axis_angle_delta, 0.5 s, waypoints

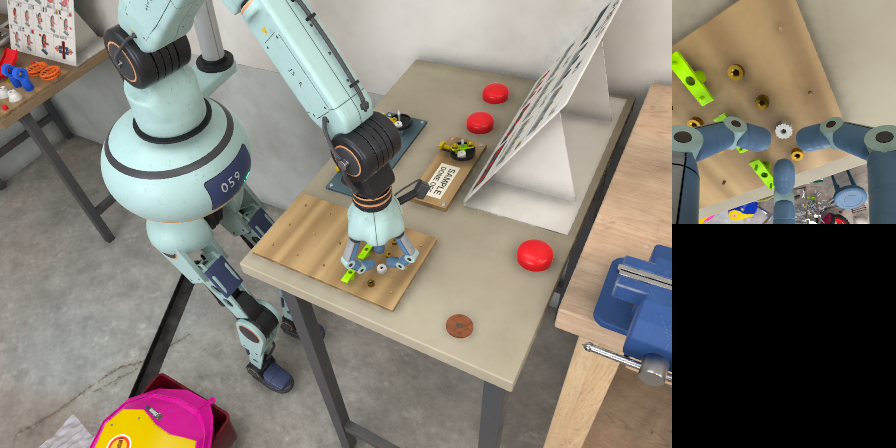R 499 -115 27, -2 0 -100, 50 -86 -1, 24, tips 0 -20 133, 17 10 133, -17 10 133. Base. Camera 820 -603 744, -44 54 -72, 86 49 -16

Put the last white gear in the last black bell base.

position: 0.0 0.0 -3.0; rotation: -0.06 -1.00 0.00 0.7; gripper: 2.4; thumb: 0.0 0.0 0.0; index: 0.0 0.0 0.0; middle: 0.0 0.0 0.0
